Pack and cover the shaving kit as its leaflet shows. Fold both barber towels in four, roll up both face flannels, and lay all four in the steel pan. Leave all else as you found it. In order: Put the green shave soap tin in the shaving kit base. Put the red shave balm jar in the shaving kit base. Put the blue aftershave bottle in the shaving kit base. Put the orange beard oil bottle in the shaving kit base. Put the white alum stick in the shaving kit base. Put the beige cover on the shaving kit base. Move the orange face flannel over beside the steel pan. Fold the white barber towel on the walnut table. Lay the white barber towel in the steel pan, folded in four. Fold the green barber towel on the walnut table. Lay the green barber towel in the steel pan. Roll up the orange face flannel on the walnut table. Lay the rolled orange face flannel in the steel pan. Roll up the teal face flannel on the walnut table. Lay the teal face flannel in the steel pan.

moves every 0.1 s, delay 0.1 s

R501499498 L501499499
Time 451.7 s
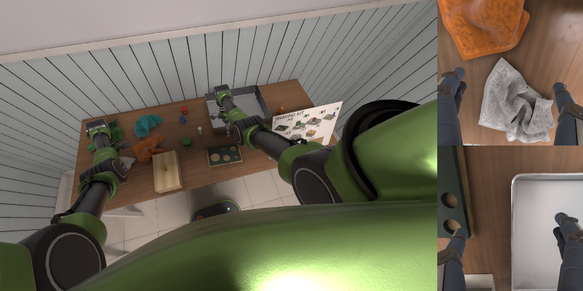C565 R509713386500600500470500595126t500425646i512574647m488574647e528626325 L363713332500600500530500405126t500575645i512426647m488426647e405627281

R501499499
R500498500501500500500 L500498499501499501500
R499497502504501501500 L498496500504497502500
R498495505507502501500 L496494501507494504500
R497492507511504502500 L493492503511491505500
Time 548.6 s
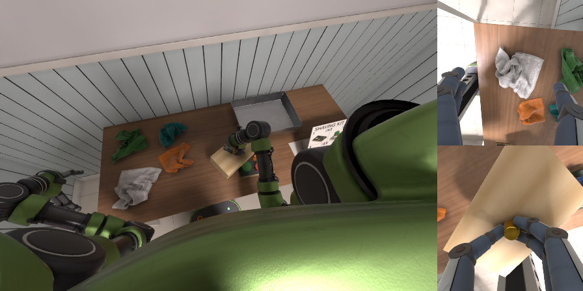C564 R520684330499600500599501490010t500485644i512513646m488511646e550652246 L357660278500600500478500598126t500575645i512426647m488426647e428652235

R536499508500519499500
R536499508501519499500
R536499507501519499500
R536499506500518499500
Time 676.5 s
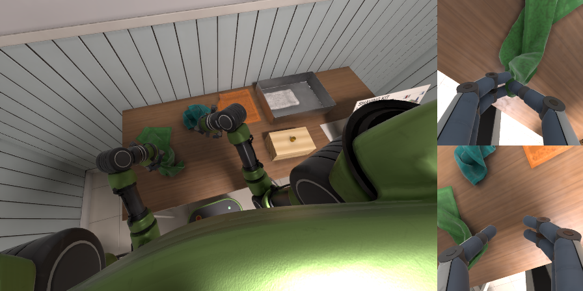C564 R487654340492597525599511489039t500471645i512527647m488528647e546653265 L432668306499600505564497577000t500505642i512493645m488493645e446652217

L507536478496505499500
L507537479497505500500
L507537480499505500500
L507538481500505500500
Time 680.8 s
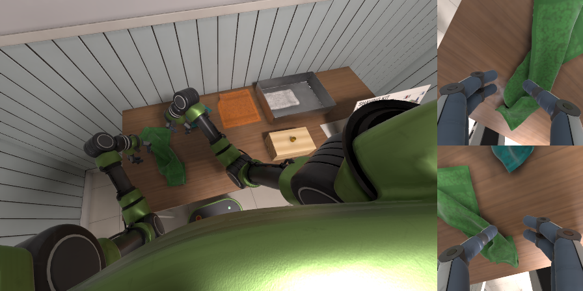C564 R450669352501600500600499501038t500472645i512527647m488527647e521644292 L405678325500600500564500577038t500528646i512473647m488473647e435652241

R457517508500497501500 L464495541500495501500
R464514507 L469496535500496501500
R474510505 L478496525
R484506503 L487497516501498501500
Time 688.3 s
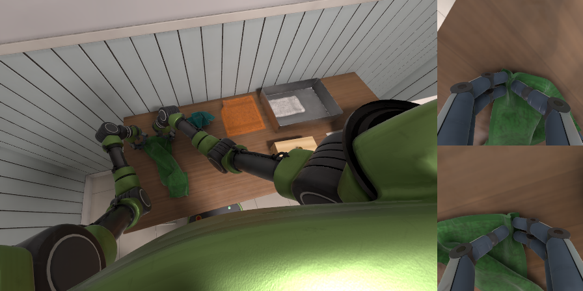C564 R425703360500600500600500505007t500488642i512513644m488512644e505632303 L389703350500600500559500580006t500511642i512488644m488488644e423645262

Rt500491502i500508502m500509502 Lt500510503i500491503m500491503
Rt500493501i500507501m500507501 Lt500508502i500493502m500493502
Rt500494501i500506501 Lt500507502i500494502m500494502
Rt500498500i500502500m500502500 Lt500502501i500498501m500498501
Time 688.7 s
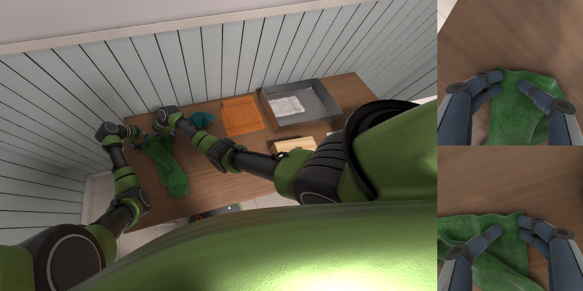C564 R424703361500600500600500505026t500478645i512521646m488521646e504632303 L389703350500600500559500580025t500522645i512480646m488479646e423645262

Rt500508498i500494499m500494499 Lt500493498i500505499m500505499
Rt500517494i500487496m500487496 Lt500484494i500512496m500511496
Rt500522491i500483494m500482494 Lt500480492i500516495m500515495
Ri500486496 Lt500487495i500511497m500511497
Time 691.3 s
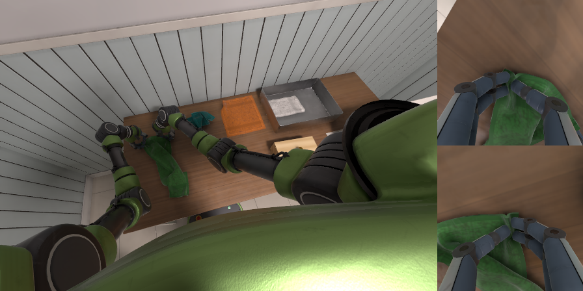C564 R425703360500600500600500505000t500492642i512509644m488510645e505632303 L389703350500600500559500580000t500509643i512491645m488492644e423645262

R503470501502499501500 L502470500502502501500
R505456502505498502500 L503457500504505502500
R507448502507497502500 L504447501507508503500
R508441503510496503500 L505441502509512504500
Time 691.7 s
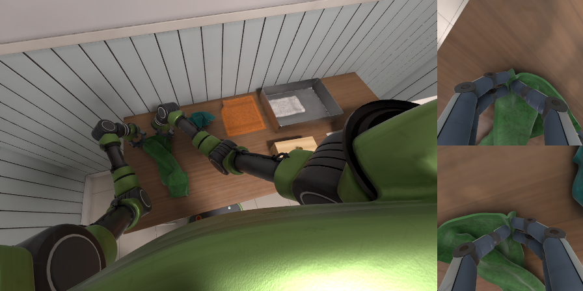C565 R425696361499600502600501506000t500492642i512509644m488510645e507634301 L389696350499600502561499579000t500509643i512491645m488492644e424646261

R509439505512495503500 L505439502511514505500
R508438505514495503500 L505438503513515506500t500485493
R508438506515495503500 L505439503514514507500
R508438505516495504500 L506438504515513508500
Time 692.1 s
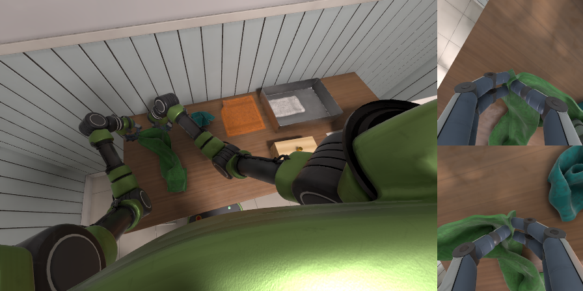C564 R427677363495599514599503511000t500492642i512509644m488510645e510637298 L390678351495599513571494570000t500508643i512491645m488492644e424646260

R508438506517496504500 L507438504515511508500i500512495
R508438505517497504500 L507438504515509509500m500511496
R508438506518497504500 L507438505516508509500
R507438506518497504500 L507438505516507509500m500511495
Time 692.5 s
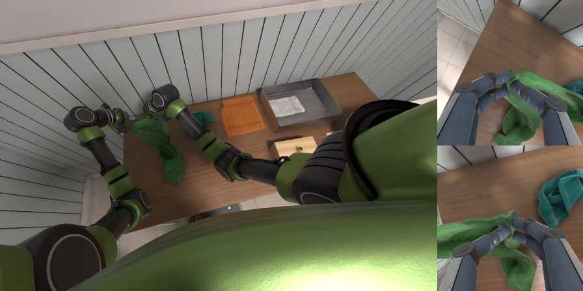C564 R429656365490594533599505516000t500492642i512509644m488510645e511639296 L392656354488594532581490558000t500508643i512491645m488492645e424646260

R507438506518497504500 L506438505517507508500i500512495
R507438506518497504500 L506438505517507508500
R507438506517498505500 L505438505516506508500
R506438506517498505500 L505438505515505508500
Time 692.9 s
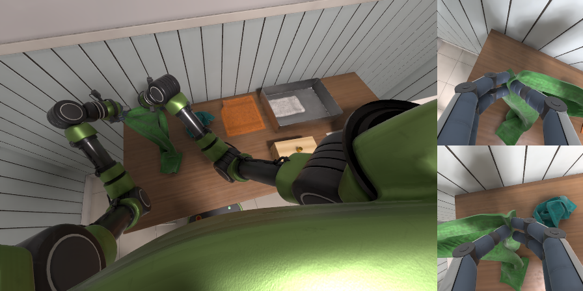C564 R431636368484585550598506521000t500492642i512509644m488510645e510638296 L393636356483585550586488549000t500508643i512492645m488493644e422645262

R505438505516499504500 L505438505515504508500
R505439505516499504500 L505438505515504508500
R504438505515500504500 L505438505515503507500i500512495
R504439505515500504500 L504438505514503507500
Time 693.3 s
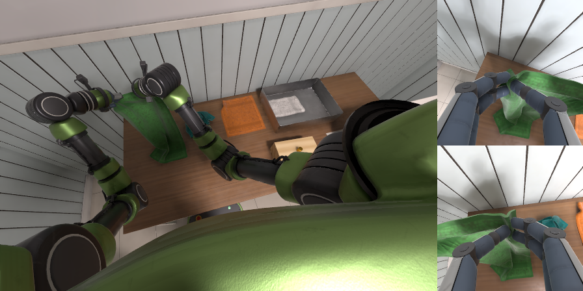C564 R432619370480576562597507523000t500492642i512508644m488510645e508637297 L394619358480576562589488544000t500508643i512492645m488493644e420643266

R504440505514500504500 L504440505514502507500
R504445504513499504500 L504445504512502506500
R504452503512499503500 L503452503511502505500
R503464502509500502500 L503464502508501504500
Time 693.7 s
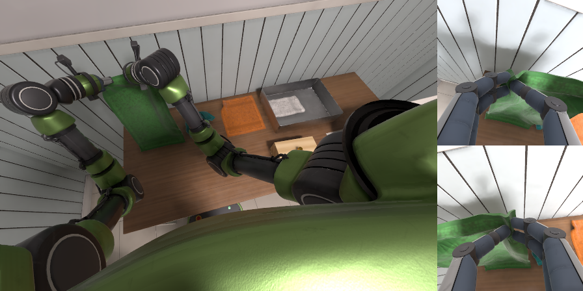C564 R433599372476563574597507525000t500492642i512508644m488510645e503632301 L395599360476563574591488539000t500508643i512492645m488493644e416638273

R502476501506500502500 L502476501506501503500
hold
hold
hold
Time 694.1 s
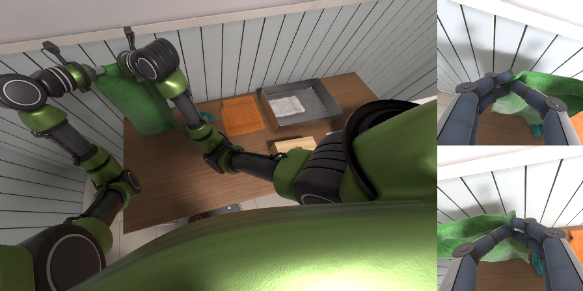C564 R433591373475558578596507525000t500492642i512508644m488510645e501631302 L395591361475558578592489538000t500508643i512492645m488493644e415636275

L502498499
hold
R502499499
hold
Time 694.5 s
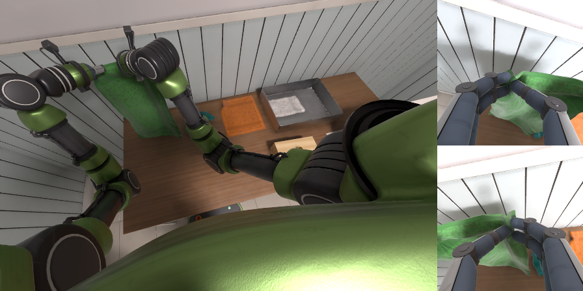C564 R433591373475557578596507526000t500492642i512508644m488510645e501631302 L395591361475557578592489538000t500508643i512492645m488493644e414636275

hold
hold
R503499499 L503499499
hold
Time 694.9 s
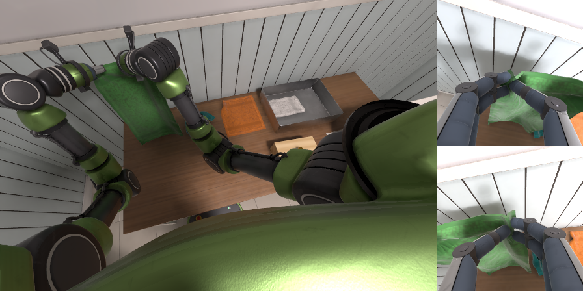C564 R433591373475557578596507526000t500492642i512508644m488510645e501631302 L395591361475557578592489538000t500508643i512492645m488493644e414636275

hold
hold
hold
hold
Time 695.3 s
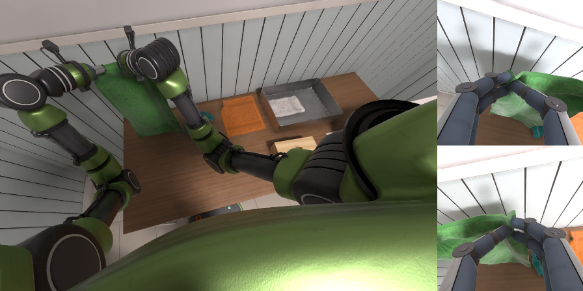C564 R433591373475557578596507526000t500492642i512508644m488510645e502631302 L395591361475557578592489538000t500508643i512492645m488493644e415636275

hold
hold
hold
hold
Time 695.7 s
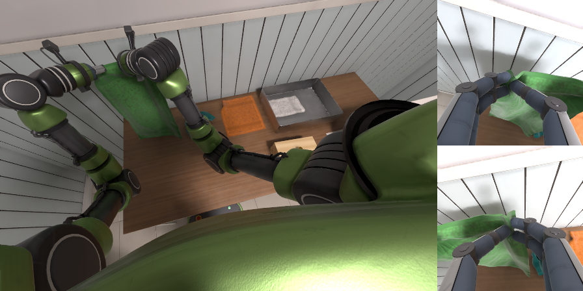C564 R433591373475557578596507526000t500492642i512508644m488510645e502631302 L395591361475557578592489538000t500508643i512492645m488493644e415636275

hold
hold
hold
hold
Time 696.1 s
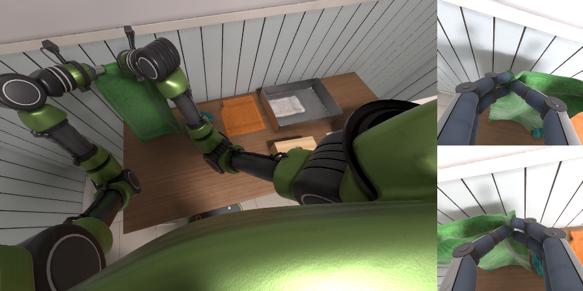C564 R433591373475557578596507526000t500492642i512508644m488510645e502631302 L395591361475557578592489538000t500508643i512492645m488493644e415636275

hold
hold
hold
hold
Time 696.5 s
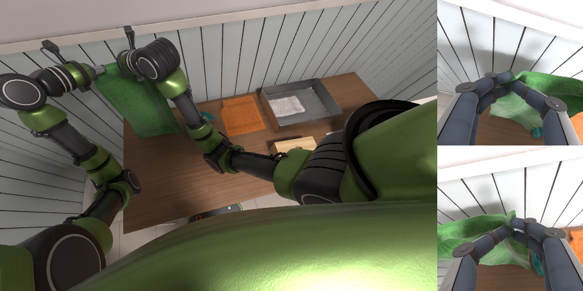C564 R433591373475557578596507526000t500492642i512508644m488510645e502631302 L395591361475557578592489538000t500508643i512492645m488493644e415636275

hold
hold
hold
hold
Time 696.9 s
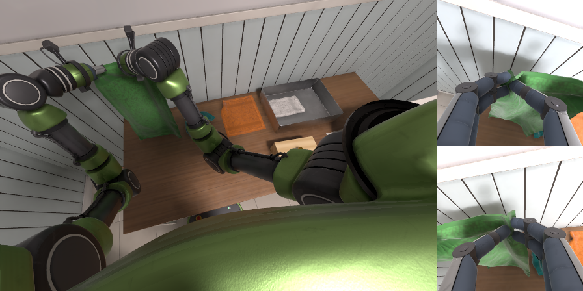C564 R433591373475557578596507526000t500492642i512508644m488510645e502631302 L395591361475557578592489538000t500508643i512492645m488493644e415636275

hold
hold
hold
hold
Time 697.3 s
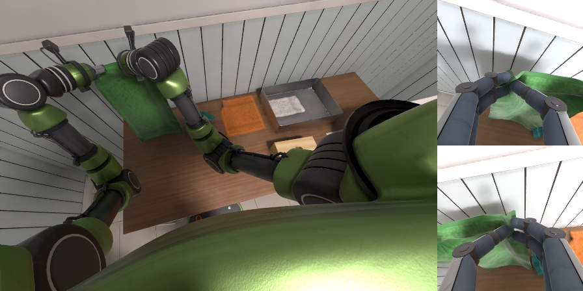C564 R433591373475557578596507526000t500492642i512508644m488510645e502631302 L395591361475557578592489538000t500508643i512492645m488493644e415636275

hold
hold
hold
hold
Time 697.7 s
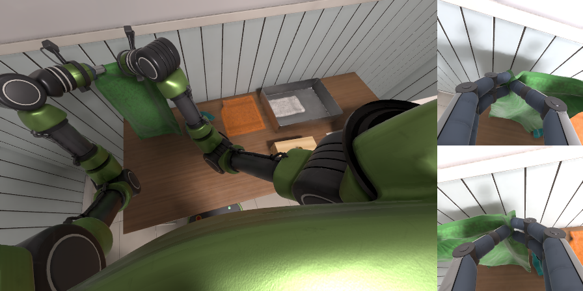C564 R433591373475557578596507526000t500492642i512508644m488510645e502631302 L395591361475557578592489538000t500508643i512492645m488493644e415636275

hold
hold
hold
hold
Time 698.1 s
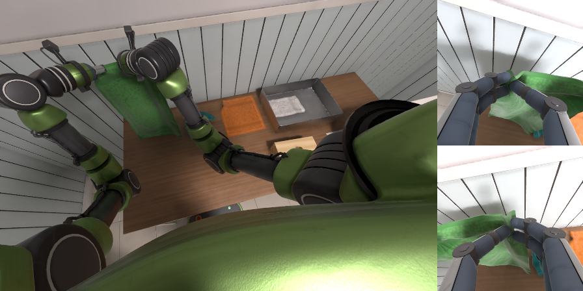C564 R433591373475557578596507526000t500492642i512508644m488510645e502631302 L395591361475557578592489538000t500508643i512492645m488493644e415636275

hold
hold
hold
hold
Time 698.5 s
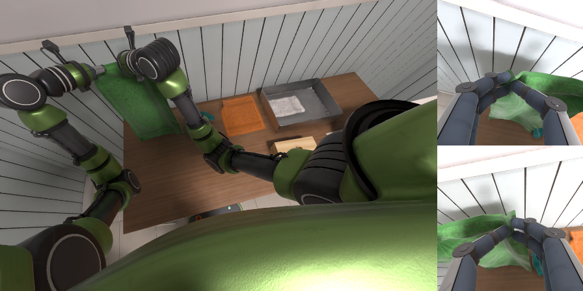C564 R433591373475557578596507526000t500492642i512508644m488510645e502631302 L395591361475557578592489538000t500508643i512492645m488493644e415636275

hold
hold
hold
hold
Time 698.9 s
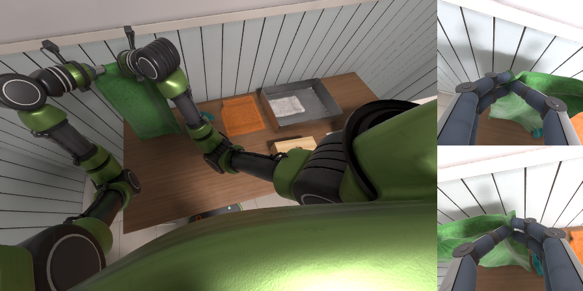C564 R433591373475557578596507526000t500492642i512508644m488510645e502631302 L395591361475557578592489538000t500508643i512492645m488493644e415636275

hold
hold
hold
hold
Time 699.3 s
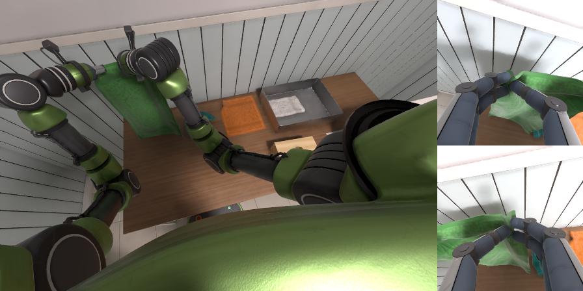C564 R433591373475557578596507526000t500492642i512508644m488510645e502631302 L395591361475557578592489538000t500508643i512492645m488493644e415636275

R501499502 L500499502
R499499505 L499499505
R496500513 L495500513
R493501519 L493501519499500500500
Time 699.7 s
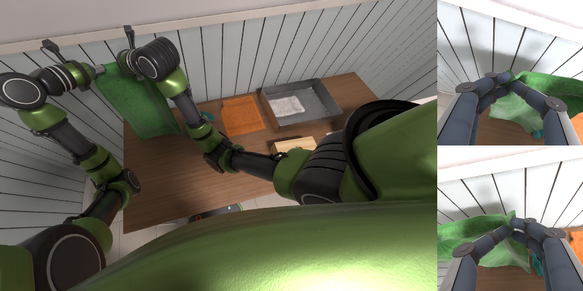C564 R432591375475558578596507526000t500492642i512508644m488510645e501630303 L395591363475557578592489538000t500508643i512492645m488493644e414636276

R492506521499500500500 L491505521498500500500
R493510517497500499500 L493509517497500499500
R498515502496500499500 L498514502496500499500
R504516485495500498500 L505516485495500498500
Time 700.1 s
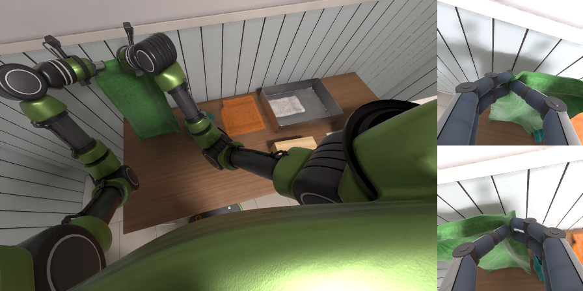C565 R430593380476559577596507525000t500492642i512508644m488510645e501629305 L392593368476559577592489538000t500508643i512492645m488493644e414634278

R510516469495500498500 L511517469495500498500
R514515459494500498500 L515516458495500498500
R516516454494500498500 L516516454494500499500
R517518453493500498500 L516517453494500498500
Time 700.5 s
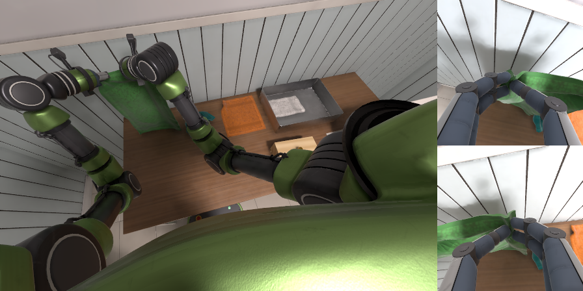C564 R433599370477564573597507525000t500492642i512508644m488510645e503633300 L395599357477564573592489539000t500508643i512492645m488493644e416639272

R516521454493500498500 L516521455493500498500
R516524456492500498500 L516524456492500498500
R516527457492500497500 L515527457491500498500
R516529458492500497500 L515528457491500497500
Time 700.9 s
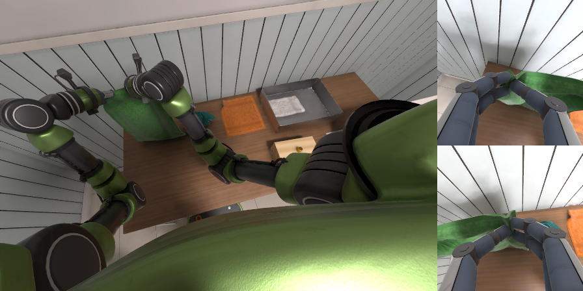C564 R437607356478570568597506525000t500492642i512508644m488510645e507639292 L400607343478570568591491539000t500508643i512492645m488493644e420644263

R515531458491500497500 L515530458491500497500
R514532460490500497500 L514532459491500497500
R514534461489500496500 L514534461490500497500
R513535463488500496500 L513535463489500497500m500511495
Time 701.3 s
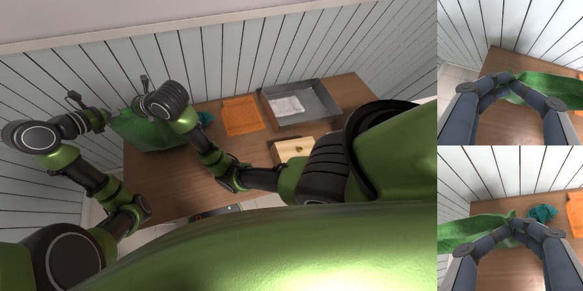C564 R442617343481578560597506524000t500492642i512508644m488510645e513644285 L403617331480577561591491540000t500508643i512492645m488493644e425649253

R513537464488500496500 L513537465489500496500
R513538465487500496500 L512538465489500496500
R512539467486500496500 L512539466489500496500
R511540468485500495500 L512540467489500497500
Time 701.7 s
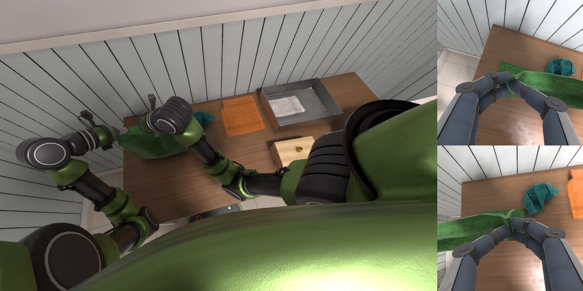C564 R445628333484585551597505523000t500492642i512508644m488510645e518647281 L406628321483583553591492541000t500508643i512492645m488493644e430651245

R511541470485500495500 L511541470490500497500
R510542472485500495500 L510542472490500497500
R509539476486500496500 L509539475491500497500
R508534480487500496500 L508534478492500498500
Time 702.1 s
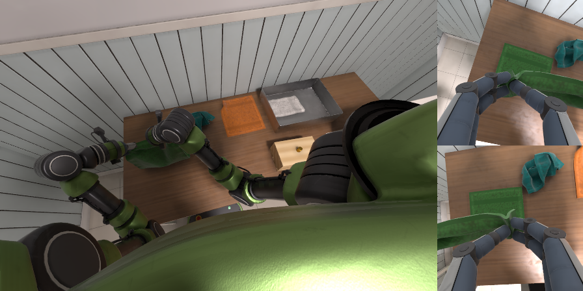C564 R448641324488592537597503523000t500492642i512508644m488510645e524649277 L409641312486589543591494542000t500508643i512492645m488493644e439653234

R506525485490500497500 L506525484494500498500
R504516490 L504516490
R503508494 L503508494
hold
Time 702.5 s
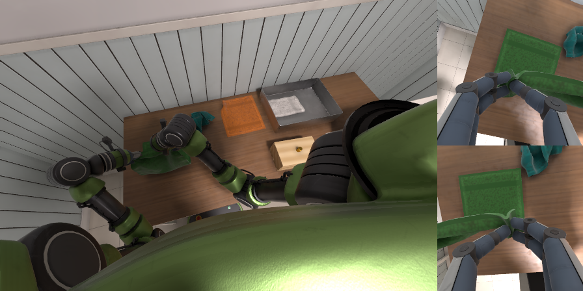C564 R449649319491596527597502522000t500492642i512508644m488510645e528651274 L411649307488592538591494542000t500508643i512492645m488492644e444653228

R501501498499500500500
R501500499 L501500499i500512495
hold
hold
